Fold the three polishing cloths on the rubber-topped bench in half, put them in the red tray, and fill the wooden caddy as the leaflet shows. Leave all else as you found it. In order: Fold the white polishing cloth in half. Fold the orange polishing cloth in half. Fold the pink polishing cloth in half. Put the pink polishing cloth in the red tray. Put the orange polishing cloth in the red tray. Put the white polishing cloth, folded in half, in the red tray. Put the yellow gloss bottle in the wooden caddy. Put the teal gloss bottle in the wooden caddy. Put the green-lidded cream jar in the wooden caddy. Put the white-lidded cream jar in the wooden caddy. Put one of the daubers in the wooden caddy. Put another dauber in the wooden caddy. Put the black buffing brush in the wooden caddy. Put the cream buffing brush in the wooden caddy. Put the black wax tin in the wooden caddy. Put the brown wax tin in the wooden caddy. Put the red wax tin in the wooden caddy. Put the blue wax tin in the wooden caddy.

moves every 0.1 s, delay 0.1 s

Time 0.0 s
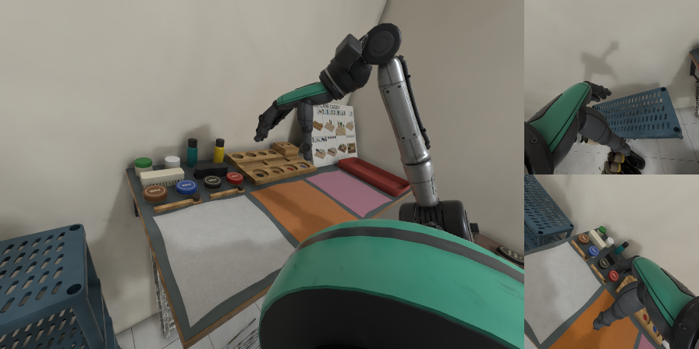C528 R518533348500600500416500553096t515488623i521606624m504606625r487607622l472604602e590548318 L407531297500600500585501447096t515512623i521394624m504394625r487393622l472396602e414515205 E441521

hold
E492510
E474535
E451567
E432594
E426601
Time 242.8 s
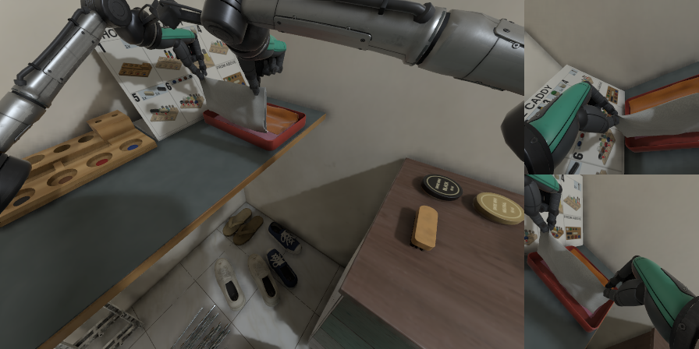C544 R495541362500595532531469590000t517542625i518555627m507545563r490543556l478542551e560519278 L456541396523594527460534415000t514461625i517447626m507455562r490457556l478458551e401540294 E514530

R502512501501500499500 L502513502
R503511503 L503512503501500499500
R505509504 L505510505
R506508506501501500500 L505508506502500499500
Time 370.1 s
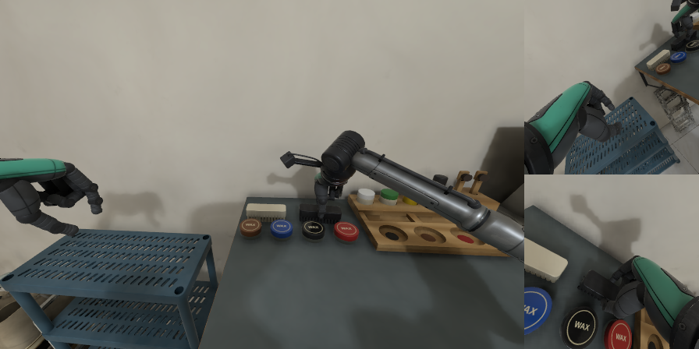C524 R538577363500600500519500598019t515523624i516568625m506544570r490540563l479539556e588552277 L426546316517596522474526407015t515474624i515432625m506457574r490460566l479461560e372533212 E506510

Rt501514497m500500497r500500497l500500498
Rm500500497r500500497l500500498
hold
Rm500500497r500501497l500501498
hold
R501497500
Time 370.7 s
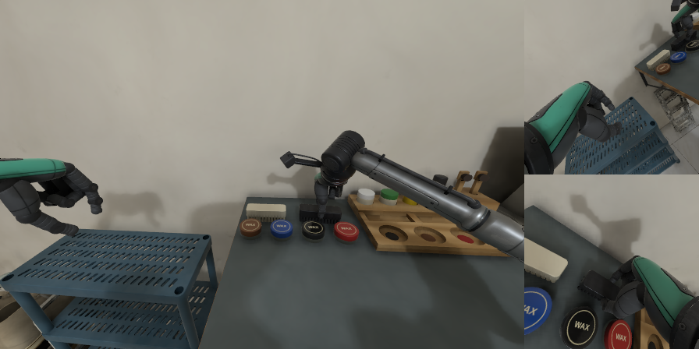C524 R538577363500600500519500598019t515523624i516568625m506544565r490540558l479540552e588552277 L426546316517596522474526407015t515474624i515432625m506457574r490460566l479461560e372533212 E506510

R501492500m500501498r500501499l500501499
R501487500
R501482499
R504481499r499501499l500501499
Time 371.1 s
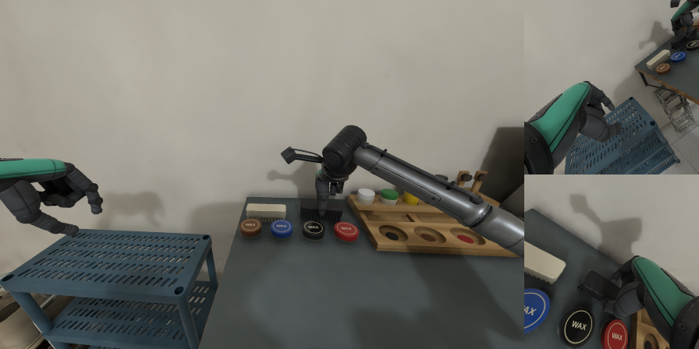C524 R538572363500600500519500598019t515523624i516568625m506545563r490541557l478541552e588550277 L426546316517596522474526407015t515474624i515432625m506457574r490460566l479461560e372533212 E506510

R510484498500498500500
R521488496500497500500
R536490494500496500500
R545492492500496500500
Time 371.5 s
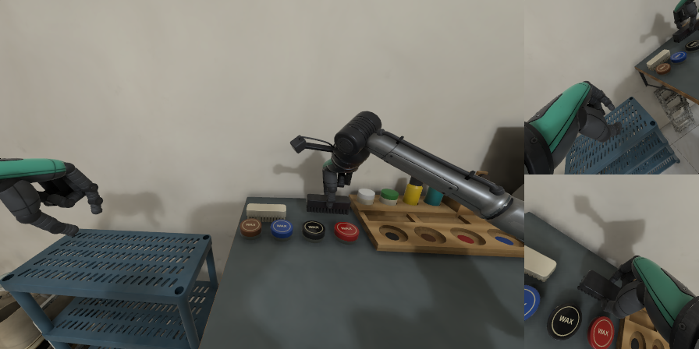C524 R546567362500600500516500599019t515523624i516568625m506545563r490542556l478542551e593549274 L426546316517596522474526407015t515474624i515432625m506457574r490460566l479461560e372533212 E506510

R548496492499497500500e529499479
R546498493499497500500e525499480
R545500495e522500480
R542501495500498500500e520501481
